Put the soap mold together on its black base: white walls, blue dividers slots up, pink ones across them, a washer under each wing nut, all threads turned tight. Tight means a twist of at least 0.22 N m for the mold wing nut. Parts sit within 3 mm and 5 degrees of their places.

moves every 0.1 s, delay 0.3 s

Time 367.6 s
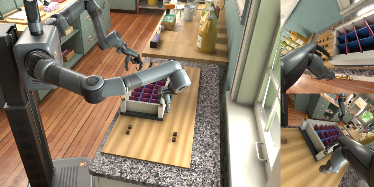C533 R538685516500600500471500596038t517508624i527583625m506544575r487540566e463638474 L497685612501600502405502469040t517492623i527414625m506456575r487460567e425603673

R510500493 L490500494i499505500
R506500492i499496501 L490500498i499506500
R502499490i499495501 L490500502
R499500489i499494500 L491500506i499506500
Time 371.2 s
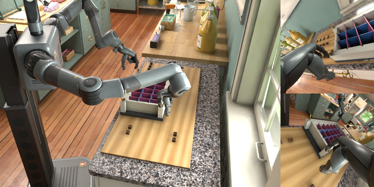C533 R537685510500600500471500596036t517508624i526578625m506544575r487540566e462637472 L493685615501600502404501471036t517492623i526422624m506456575r487460567e419603677

Ri501506499 Li501492500
Ri501506499
hold
Ri500505500
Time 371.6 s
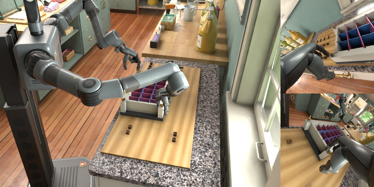C533 R535685512500600500471500596037t517509624i527582625m506544575r487540566e461638470 L495685616501600502405501470038t517492623i527418625m506456575r487460567e420603676

R501501503 L504499498
R502501507 L507500495
R505500509i500502500 L508500492i500497500
R508500508 L507500489
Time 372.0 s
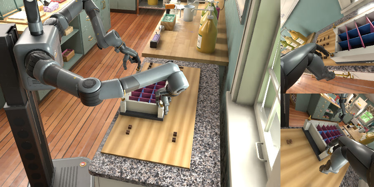C533 R535685512500600500471500596039t517508624i527585624m506544575r487540566e461638470 L495685616501600502405501470040t517492623i527415625m506456575r487460567e421603676

R511500506i500500501 L504500486
R512500503 L501500485i500499500
R513501500 L498499486
R513501497i500498500 L495499488i500503501e505496495
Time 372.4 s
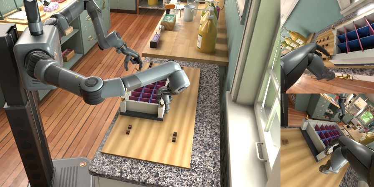C533 R537685516500600500471500596040t517508624i527586625m506544575r487540566e463638473 L497686613501600502405501470041t517492623i527413625m506456575r487460567e424603674

R512500495 L492499491i499505501
R510500493i499496500 L491500494i499507501
R505500490i499495500 L490500498i499508500
R502500489i499494500 L490500503i499508500
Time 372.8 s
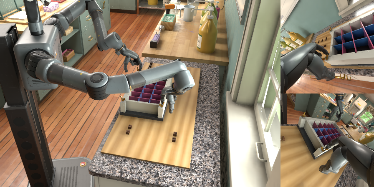C533 R543685516500600500471499596041t517508624i527588625m506544575r487540566e467637480 L496686608501600502405501470043t517492623i528410625m506456575r487460567e427603671

R498500489i499493500 L491500507
R494500491 L493499509i499506500
R491500492i499494500 L496499511
R489499494 L498500513
